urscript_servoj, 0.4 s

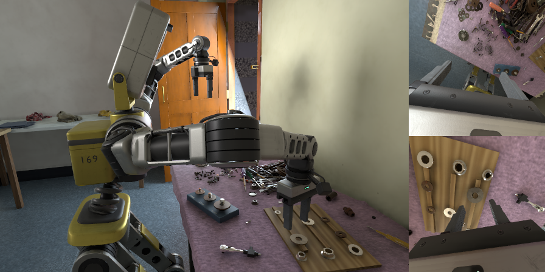R joints 112 50 -123 94 -76 74 -72, 472 -281 72, -1 0 -100, -94 -34 1, 55. L joints 157 51 -121 98 -48 110 -119, 340 271 373, 0 0 -100, 31 -95 0, 110. Torso joints 351. Base. Camera 119 -818 472, 19 95 -25, 98 -21 -4
servoj([1.9530, 0.8705, -2.1486, 1.6457, -1.3322, 1.2856, -1.2518]) # right
rq_move(127) # right
servoj([2.7466, 0.8937, -2.1052, 1.7175, -0.8302, 1.9147, -2.0710]) # left
rq_move(0) # left
set_torso([0.351])
set_base([0.000, 0.000, 0.0000])

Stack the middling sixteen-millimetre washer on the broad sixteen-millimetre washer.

servoj([1.9010, 0.8693, -2.1585, 1.6084, -1.3592, 1.2413, -1.2792]) # right
servoj([2.7462, 0.8931, -2.1053, 1.7166, -0.8300, 1.9150, -2.0713]) # left
set_base([0.000, 0.000, -0.0002])
